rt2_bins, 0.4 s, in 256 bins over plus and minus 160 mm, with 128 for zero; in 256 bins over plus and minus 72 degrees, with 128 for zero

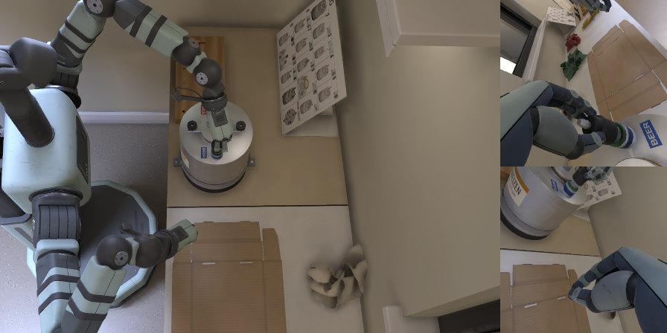R 360 -265 1047, 0 0 -100, 83 56 0, 0, tips 13 37 104, 14 46 105, 5 37 57, -8 35 50. L 478 -21 1065, 3 -5 -100, -23 97 -5, 18, tips 13 -22 104, 20 -52 105, 5 -53 105, -8 -36 47. Base. Camera 372 -599 2264, 14 38 -91, 99 -14 9

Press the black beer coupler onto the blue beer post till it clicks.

0 128 128 128 128 128 128 254 128 128 128 128 128 128 128 128 128 128 128 128 129 128 121 128 128 128 245 128 128 128 128 128 128 128 128 128 128 128 128 128 128 128
